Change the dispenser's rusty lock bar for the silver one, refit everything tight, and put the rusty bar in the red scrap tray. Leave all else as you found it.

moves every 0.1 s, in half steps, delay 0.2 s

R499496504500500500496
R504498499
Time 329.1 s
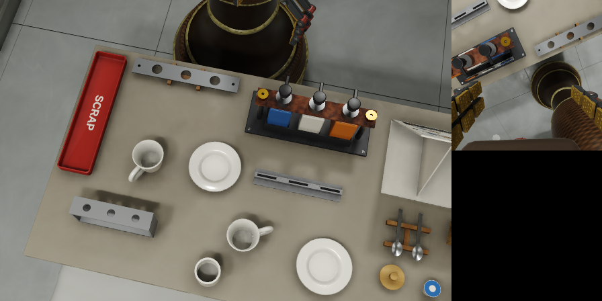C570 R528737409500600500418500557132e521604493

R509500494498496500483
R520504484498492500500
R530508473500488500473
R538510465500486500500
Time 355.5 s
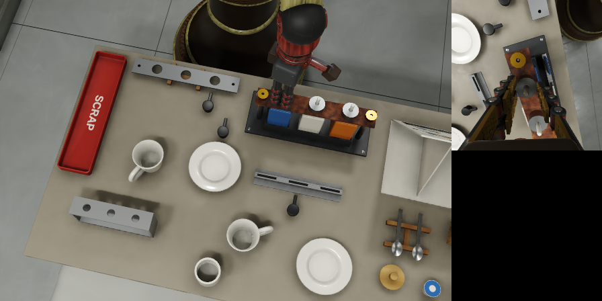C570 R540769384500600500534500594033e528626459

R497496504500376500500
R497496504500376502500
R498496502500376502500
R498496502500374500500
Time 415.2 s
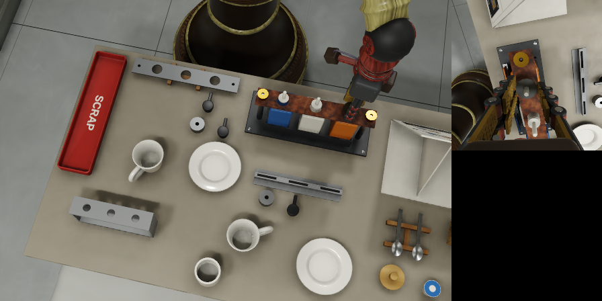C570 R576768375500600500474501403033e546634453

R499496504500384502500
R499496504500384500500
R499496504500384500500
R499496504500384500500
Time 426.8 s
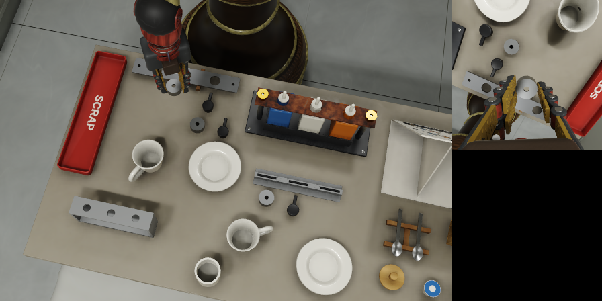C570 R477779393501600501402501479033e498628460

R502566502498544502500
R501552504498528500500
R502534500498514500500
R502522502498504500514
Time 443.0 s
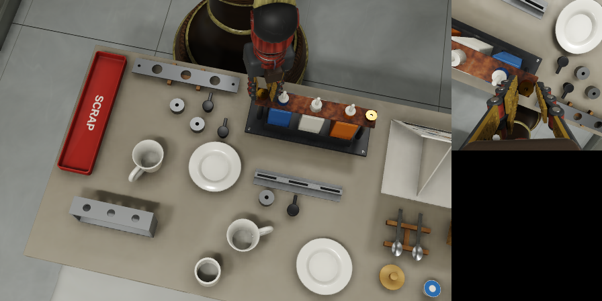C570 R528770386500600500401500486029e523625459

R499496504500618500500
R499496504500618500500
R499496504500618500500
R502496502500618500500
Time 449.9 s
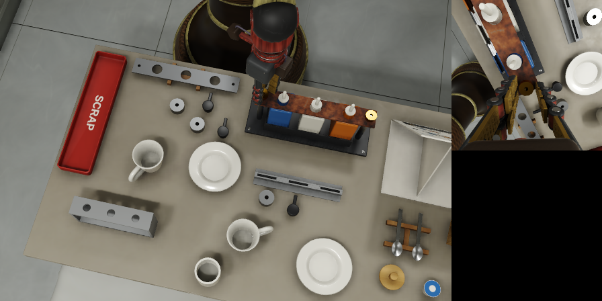C570 R528770386500600500436500423029e523625459

R499496504500620500500
R499496504500620500500
R499496504500618500500
R499496504500618500500
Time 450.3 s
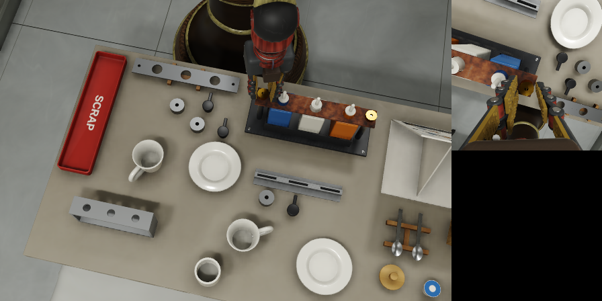C570 R528770386500600500400500497029e523625459

R500496502500618500500
R500496502498618500500
R501496504498618500500
R501496504500618500500
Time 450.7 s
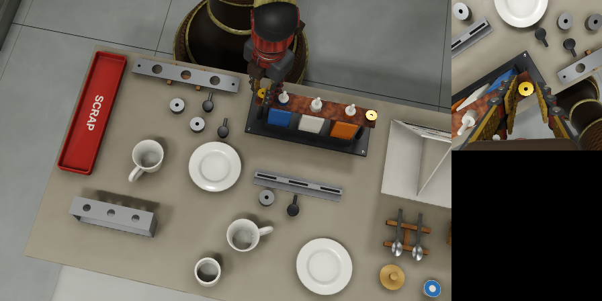C570 R528770386500600500432500573029e523625459

R501496504500618498500
R500498502500614500500
R500498502500592500500
R500496502500564500487
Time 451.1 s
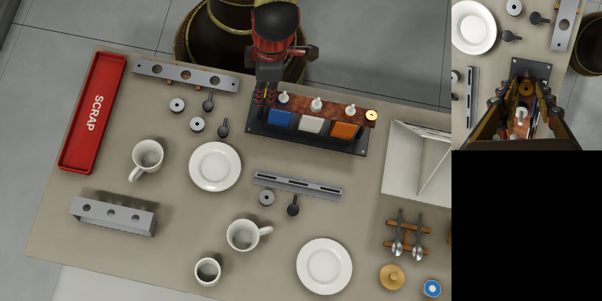C570 R528770386500600500510500600029e523625460

R499496504498534500500
R499496504
R499496504500502500500
hold
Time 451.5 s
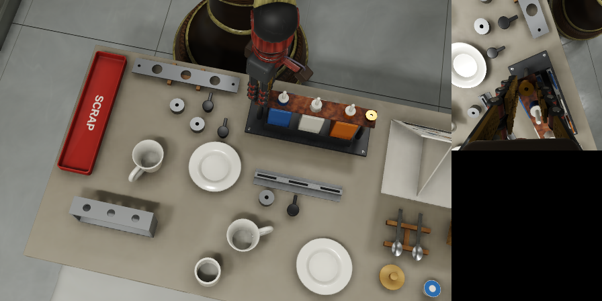C570 R528770386500600500557500582029e523625460

hold
hold
hold
hold
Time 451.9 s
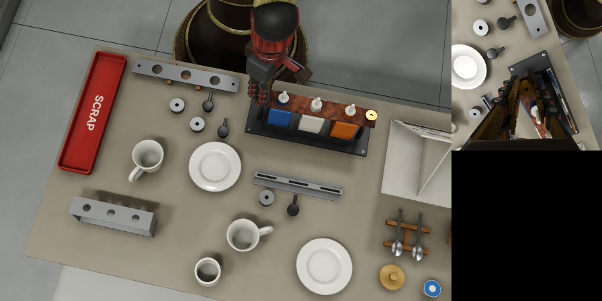C570 R528770386500600500557500582023e523625460

hold
R500496502500470500500
R500496502500436500500
R500496502498408500500
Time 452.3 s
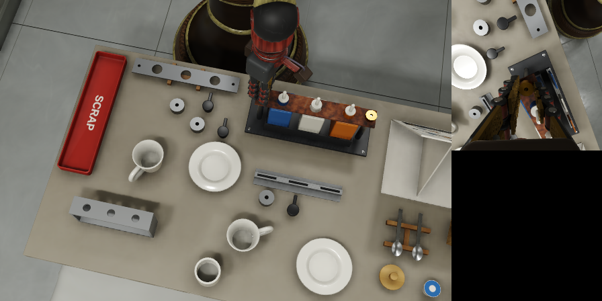C570 R528770386500600500557500582022e523625460

R500496502498392500500
R500496502500384500500
R500496502500382500500
R500496502500380500500
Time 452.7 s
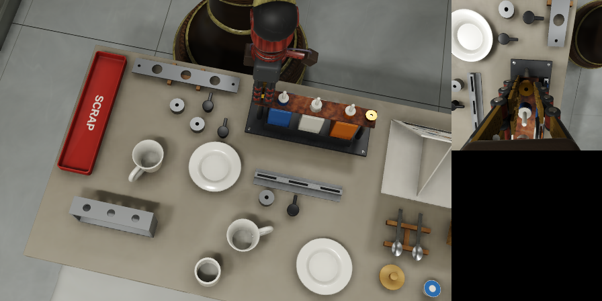C570 R528770386500600500501500600022e523625460

R500496502500380500500
R500496502500382500500
R500496502500382500500
R500496502500382500500
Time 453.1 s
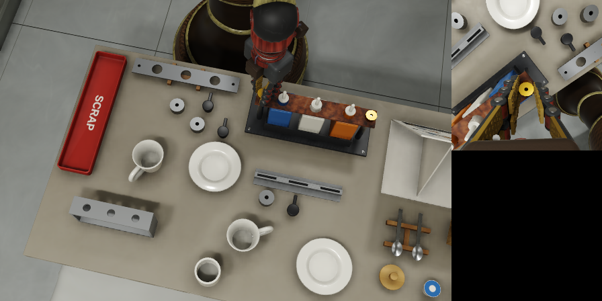C570 R528770386500600500425500567022e523625460

R502496502500382500500
R502496502500382500500
R501496504500382500500
R501496504500382500500
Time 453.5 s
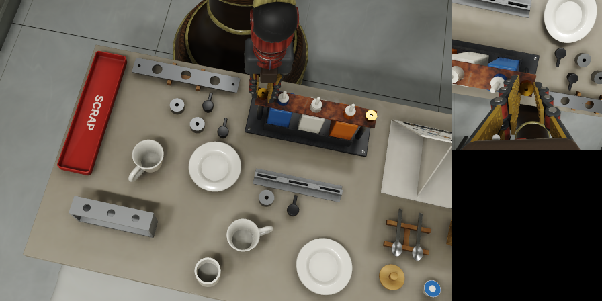C570 R528770386500600500401500489022e523626460

R501496504500382500500
R501496504500380500500
R499496504500380500500
R499496504500382500500
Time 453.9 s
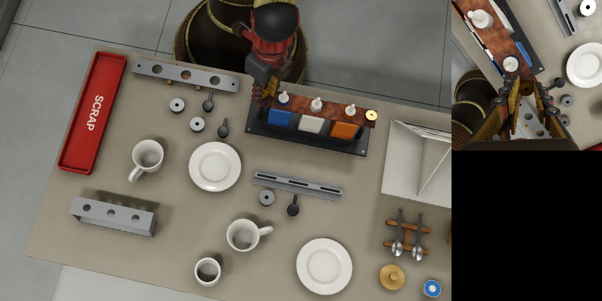C570 R528770386500600500452500412022e523626460

R499496504500382500500
R499496504500382500500
R499496504500382500500
R499496504500382500500
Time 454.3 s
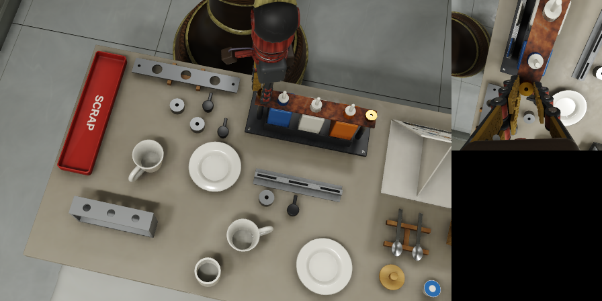C570 R528770386500600500534500406022e523626460

R499496504500386500500
R499496504500408500500
R499496504500434500510
R499496504500464500507
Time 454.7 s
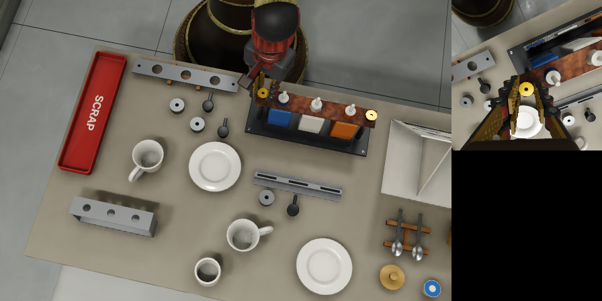C570 R528770386500600500588500453022e523626460

hold
hold
hold
hold
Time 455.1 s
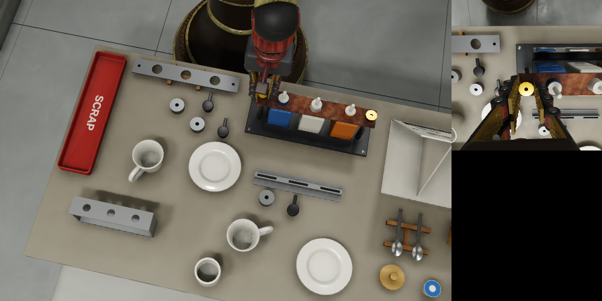C570 R528770386500600500598500482022e523626460

R500496502498506500500
R500496502498530500500
R500496502500560500500
R500498502500590500500
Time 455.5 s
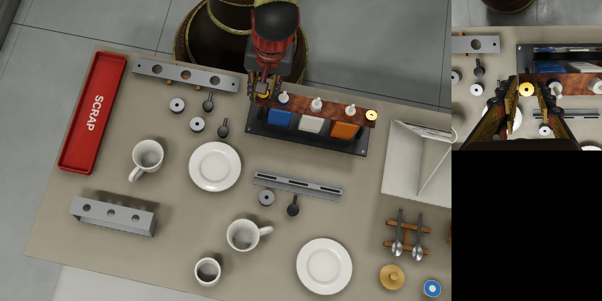C570 R528770386500600500598500481029e523625460

R500498502500608500500
R500496502500616500500
R500496502500618500500
R498496502500620500500
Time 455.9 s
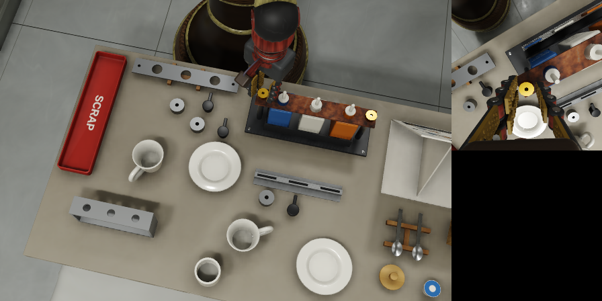C570 R528770386500600500572500430029e523626460

R497496504500620500500
R498496502500618500500
R499496504500618500500
R499496504500618500500
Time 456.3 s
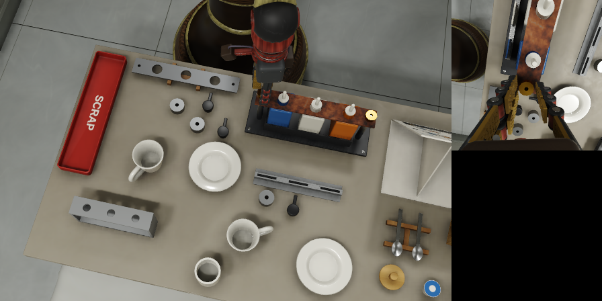C570 R528770386500600500494500400029e523626460

R499496504500618500500
R499498504500618500500
R499498504500618500500
R499496504498618500500
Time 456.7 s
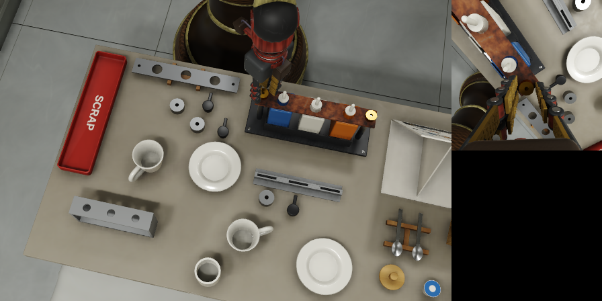C570 R528770386500600500421500438029e523626460

R500496502498618500500
R499496504500618500500
R499496504500618500500
R502496502500618500500
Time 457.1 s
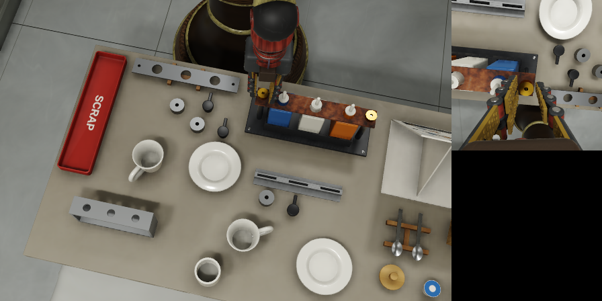C570 R528770386500600500402500518029e523626460

R502496502500618500500
R500496502500618500500
R499496504498618500500
R499496504498620500500
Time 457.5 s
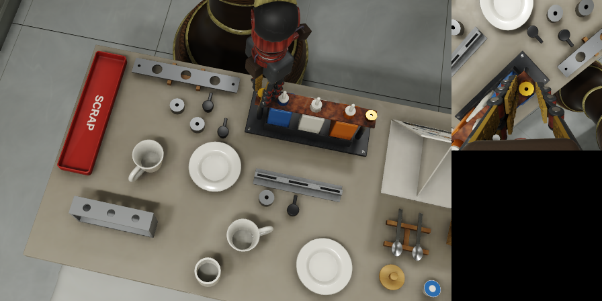C570 R528770386500600500448500586029e523626460

R501496504500614498500
R502496502500592498500
R500496502500566500488
R500496502500534502500
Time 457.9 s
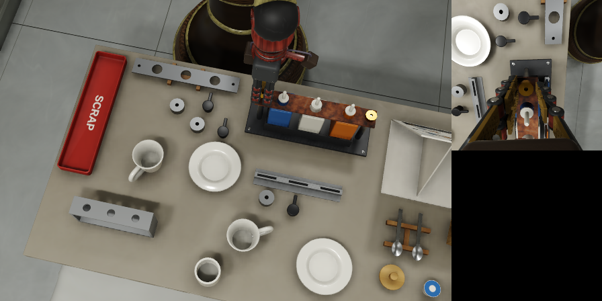C570 R528770386500600500530500595029e523626460

R500496502500512500500
hold
Re502492482
Re504492482
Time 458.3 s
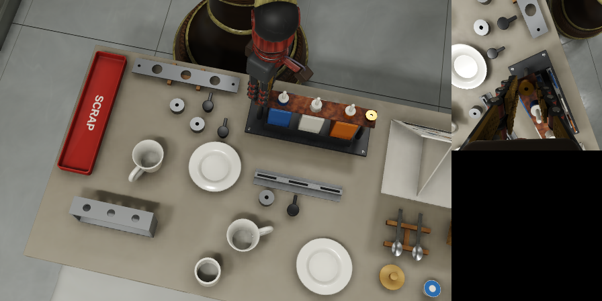C570 R528770386500600500557500582028e523626460

hold
R501496504500500500494
hold
hold
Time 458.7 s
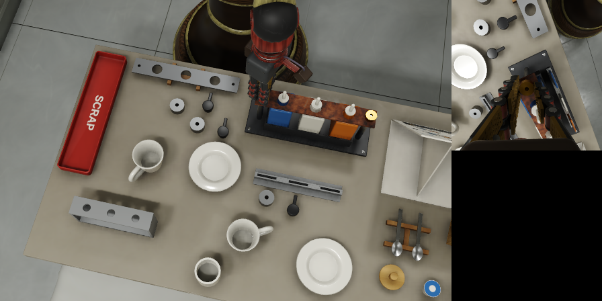C570 R528770386500600500557500582022e523625459

R499496504500468500500
R499496504500436500500
R499496504498408500500
R499496504498392500500
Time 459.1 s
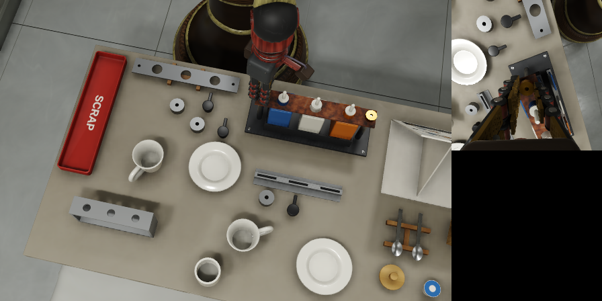C570 R528770386500600500545500589022e523625459

R499496504500384500500
R499496504500382502500
R499496504500380500500
R499496504500380500500
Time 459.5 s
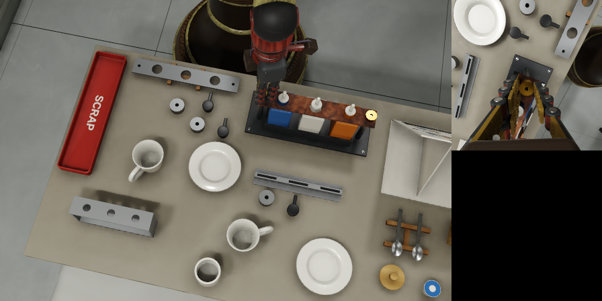C570 R528770386500600500470500595022e523625459

R499496504500382500500
R499496504500382500500
R499494504500382500500
R499494504500382500500
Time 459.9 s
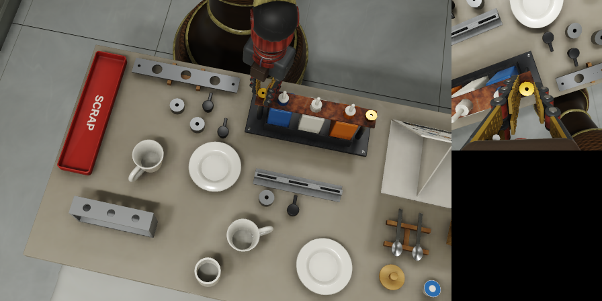C570 R528770386500600500408500540022e523625459

R499494504500382500500
R499494504500382500500
R499494504500382502500
R499494504500380500500
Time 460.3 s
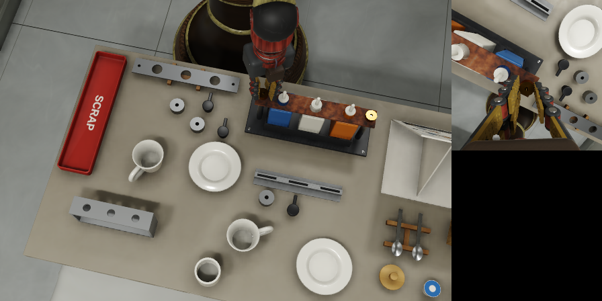C570 R528770386500600500409500458022e523625459

R499494504500380500500
R499494504500382500500
R499494504500382500500
R500494502500382500500
